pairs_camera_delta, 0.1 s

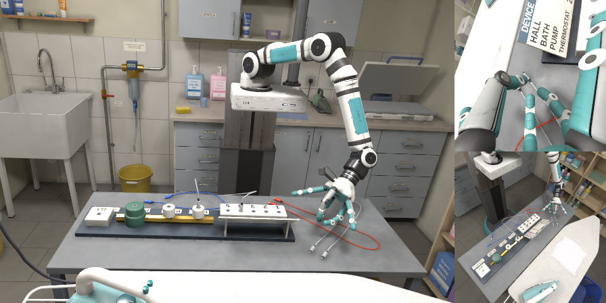R 312 217 1086, -61 77 -18, 45 53 72, 26, tips 0 -21 147, 113 -36 129, 12 17 147, -13 17 147, -113 -36 129. Base. Camera 706, 6 -91 -40

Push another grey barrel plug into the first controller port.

position x=+2 y=+27 z=-8 rotation rx=-1.6 ry=-2.3 rz=+2.6 grip=-1 thumb thumb_x=+0 thumb_y=+0 thumb_z=+0 index index_x=+0 index_y=+0 index_z=+0 middle middle_x=+0 middle_y=+0 middle_z=+0 ring ring_x=+0 ring_y=+0 ring_z=+0 little little_x=+0 little_y=+0 little_z=+0 | base forward=+0 left=+0 turn_left=+0.0
